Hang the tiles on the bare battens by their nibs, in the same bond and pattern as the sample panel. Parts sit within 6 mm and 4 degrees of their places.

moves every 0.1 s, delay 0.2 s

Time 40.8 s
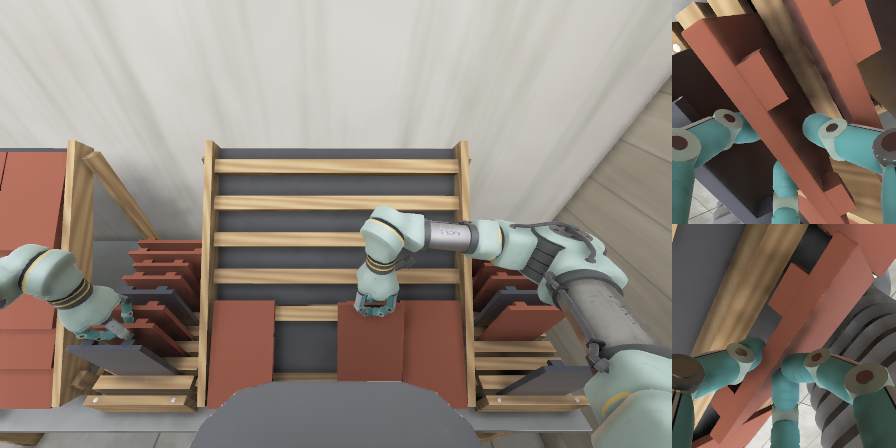C543 R525638322498599489500489401007t500478649i504505643m495504642e594578312 L373646312500600500500500600029t500523646i520490646m480490647e359561248 E500542

R501511514511500500500 Li500497501m501496500
R501509510510500500500
R501507507510500501500 Li500497501
R501506504509500501500
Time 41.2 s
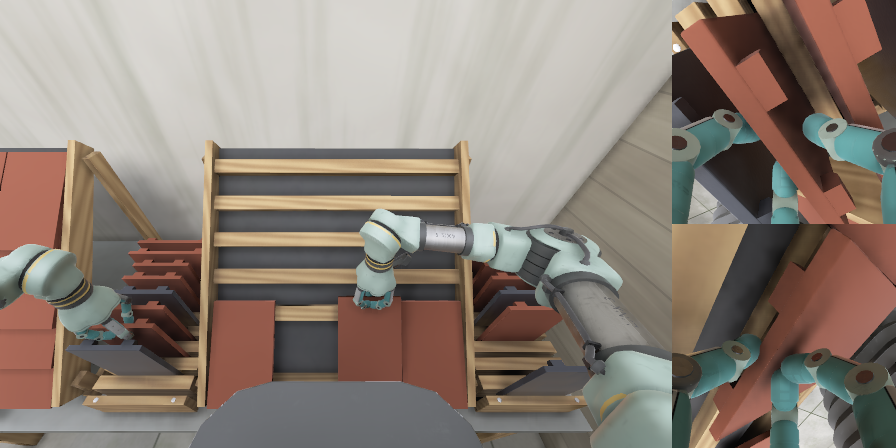C543 R525643328498600496500496400009t500475650i504505643m495504642e594580311 L373646312500600500500500600029t500523646i520489647m480489647e359561247 E500542

R501505502509500500500
R501505502508501500500
R501506502507501500500
Lm501496500
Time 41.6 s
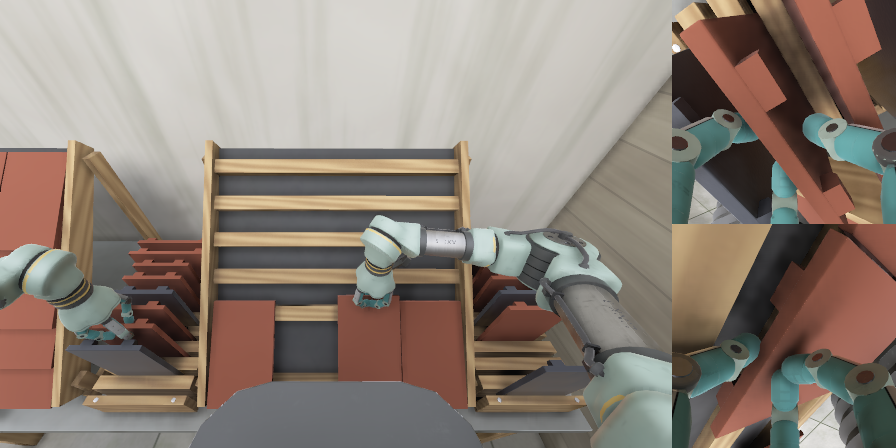C543 R525645330497600503500503400010t500474650i504505643m495504642e595581311 L373646312500600500500500600029t500523646i520489647m480489647e359561248 E500542

R501508498503500500500t500520487i474488478m524490481
R501504497i474487478m525490481 Li500497499
Rt500496504i503504505m496506506 Li500498499
Rt500498504i502503505m498506506 Lm501496501
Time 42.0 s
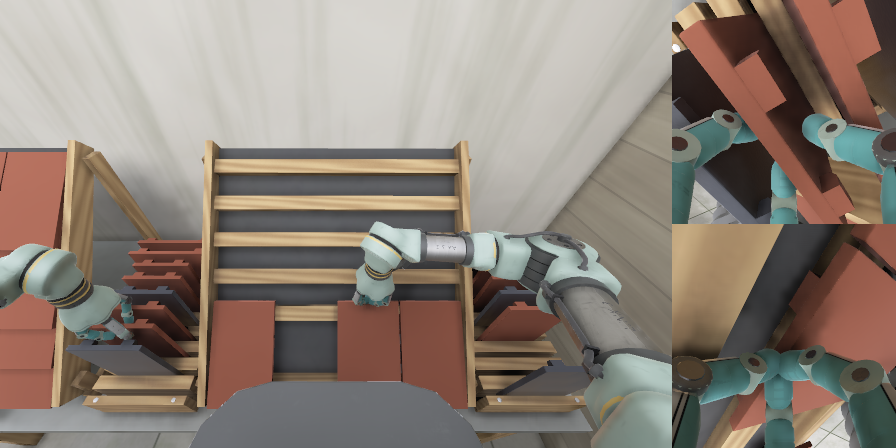C543 R525646331497600507499507400000t500490643i504500642m495499641e595582310 L373646312500600500500500600029t500522646i520488647m480489646e359561247 E500542

Rt500501502i501503504m499505504
Rt500505500i499502503m502503503 Lm500495501
Rt500507499m503502502 Li500497501
Rt500507499
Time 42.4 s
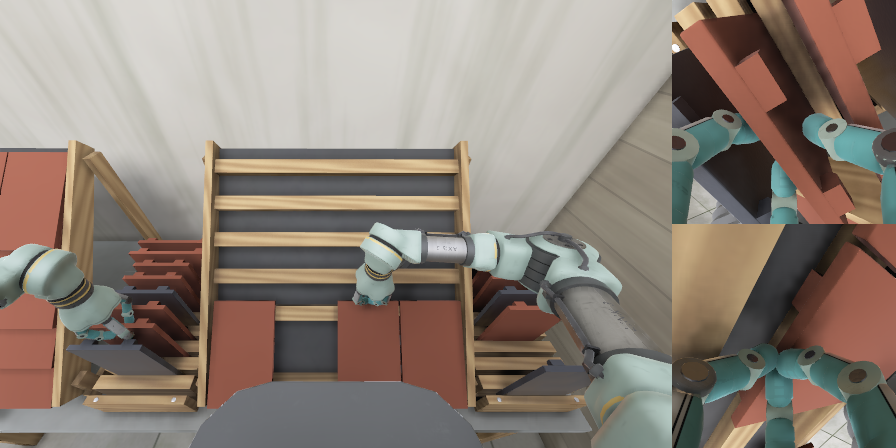C543 R525646332497600509500509400000t500488647i504501645m492501645e595582310 L373646312500600500500500600029t500523646i520489646m481489647e359561248 E500542

Rt500506497i497500499m504501499
R501499499500500500500t500507496i496499498m504500498 L501498499m500495500
hold
Ri497499498
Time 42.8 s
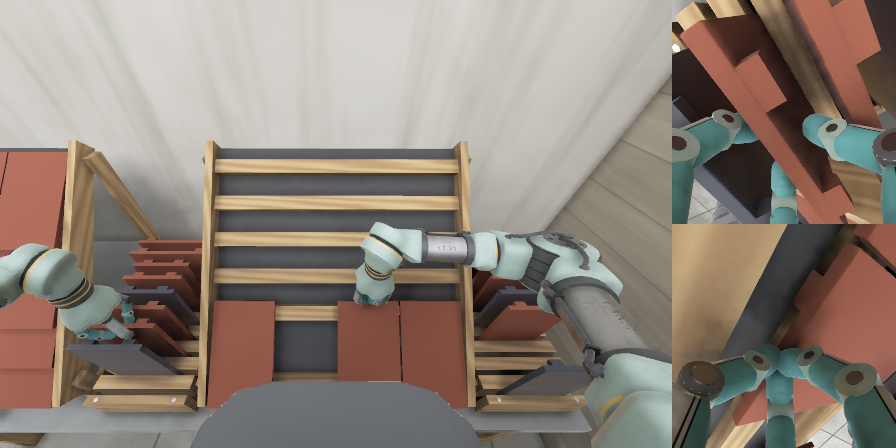C543 R525645332497599510500510400000t500490648i505501646m493501646e595582311 L373646312500600500500500600029t500523646i520489647m480489647e359561248 E500542

Ri497498498
Rm504499498
Lt500499501i498501500m502499500
Rt500501498i501500499m500501499 Lt500496500i496503500m504503500
Rt500491500i512506501m490507501 Lt500495500
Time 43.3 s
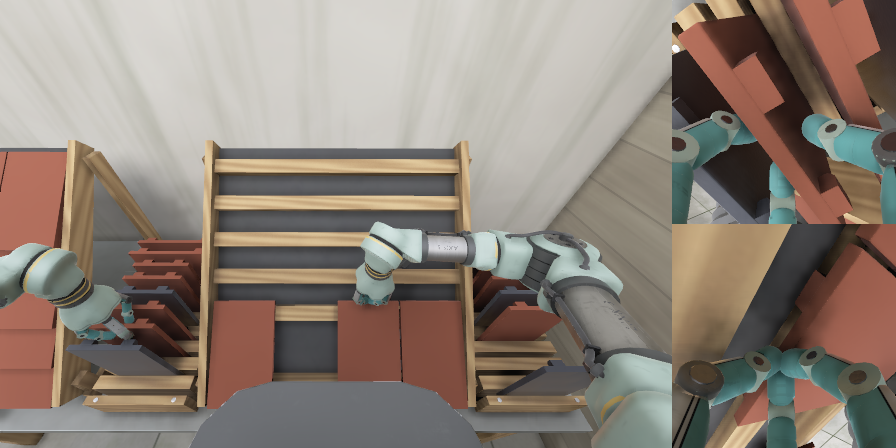C543 R525645332497599510500510400000t500491647i505502646m493502646e595582310 L373646312500600500500500600029t500522647i519488647m481488647e359561248 E500542

Rt500483499i520511501m483511501 Lt500495500i495504500m504503500
Rt500483500i519511501m483510501 Lt500495500i495503500m505503500
Rt500489500m489507500 Lt500495500i495503500m505503500
Rt500490501i505503500m496503500 L501499500t500500499i494504499m500500499
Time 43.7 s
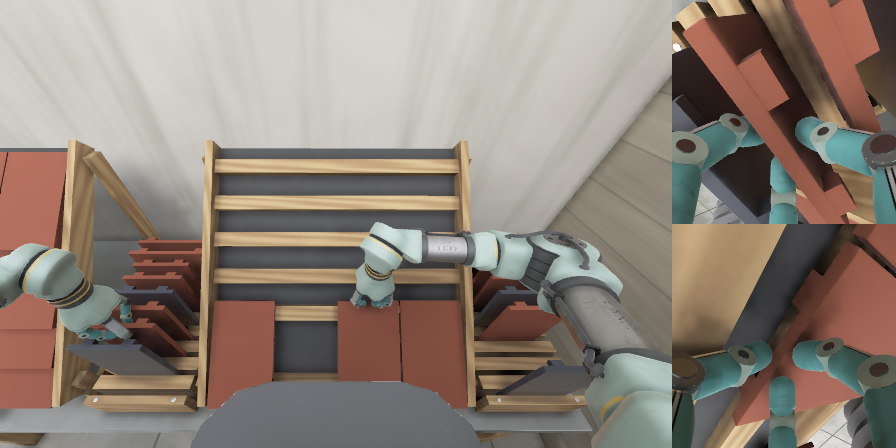C543 R525645331497600509500509400029t500480645i521511646m479511647e595582311 L373646312500600500500500600018t500517647i515491647m485491647e359561248 E500542

Rt500490502i501501500 Li494504499
Rt500490502 Lt500500499i494505499m499500499
Rt500490502i499500500 Li494505499
Rt500489502m501500500 Lt500499500i494505499
